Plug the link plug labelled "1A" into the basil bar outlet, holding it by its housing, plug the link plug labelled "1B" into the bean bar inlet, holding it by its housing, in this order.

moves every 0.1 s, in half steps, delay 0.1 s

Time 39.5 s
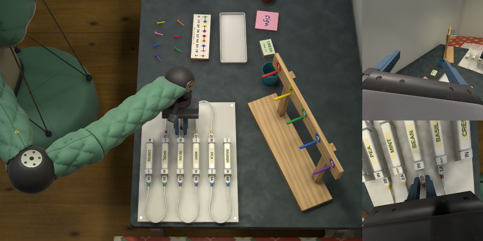C565 R492921440500594467400500501014e400835377 L535845571570508429431536437110e435920686

R499498490
R499496488
R499496490500502500500
hold
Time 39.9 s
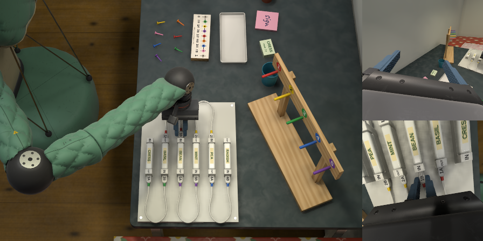C565 R492921438500594467400500501014e399835377 L535845571570508429431536437110e435920686

hold
hold
R499498490
R498498483
R498498478e502496501
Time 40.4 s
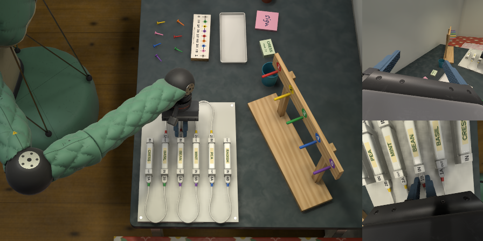C565 R492921438500595468400500501014e399836376 L535845571570508429431535437110e435920686

R499498477
R499498486
R499498490
R497498496 L496496498
